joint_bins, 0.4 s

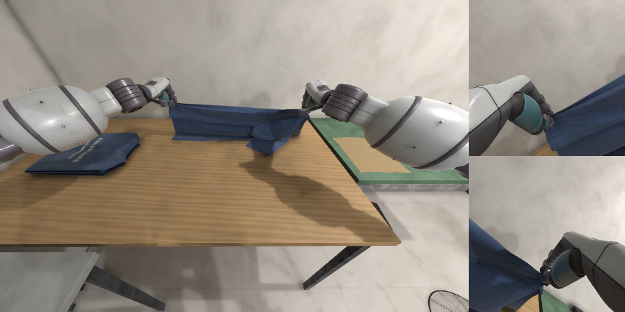R joints 106 58 -67 109 15 -59 62, 913 -314 200, 61 -15 -77, 78 1 62, 0, tips 21 48 154, 31 63 155, 5 62 155. L joints 114 56 -76 98 24 -40 63, 970 284 201, 62 -6 -78, -78 8 -62, 0, tips 23 -46 153, 30 -64 155, 6 -60 153. Torso joints 292. Base. Head 0 40. Camera 260 0 471, 76 0 -64, 0 -100 0

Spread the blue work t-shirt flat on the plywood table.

115 135 129 141 110 128 142 0 128 128 128 128 128 128 128 128 128 112 135 135 141 106 127 144 0 128 128 128 128 128 128 128 128 128 128 128 128 128 128 128
